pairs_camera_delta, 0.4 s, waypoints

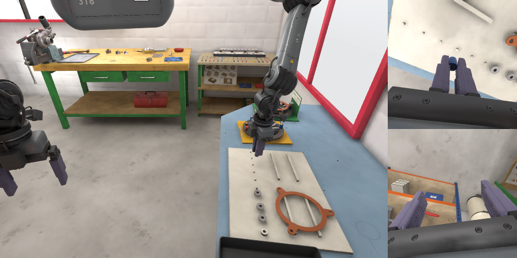R -358 124 487, 1 86 52, 95 -17 25, 94. L 248 85 826, 1 85 52, 16 51 -84, 15. Base. Camera 613, -1 -86 -52

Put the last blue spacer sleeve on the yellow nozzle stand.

R: position x=+0 y=+0 z=+0 | L: position x=+41 y=-71 z=+119 rotation rx=+0.1 ry=-1.7 rz=-0.9 grip=-15 | base forward=+0 left=+0 turn_left=+0.0
